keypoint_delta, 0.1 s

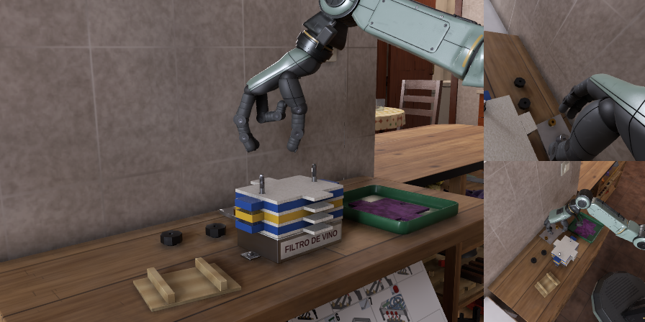R 51 132 847, 1 100 0, -93 1 37, 55, tips 19 21 149, 31 95 150, 8 95 150, -14 49 80. Camera 286, -1 19 98, 100 3 0

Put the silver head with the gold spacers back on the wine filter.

R495519527495501512502500488t500503500i500495500m500495500r500500499
